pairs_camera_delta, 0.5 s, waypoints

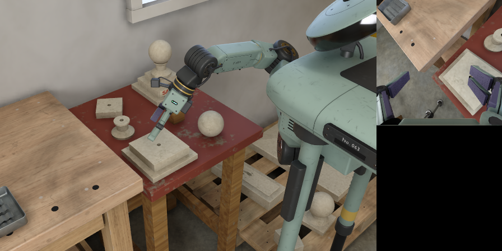R -101 15 1188, -55 77 33, 6 -36 93, 120. Base. Camera 889, 0 -80 -60

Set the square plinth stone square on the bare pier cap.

position x=-86 y=-63 z=+144 rotation rx=+3.3 ry=+31.1 rz=+14.5 grip=+1 | base forward=+0 left=+0 turn_left=+0.0
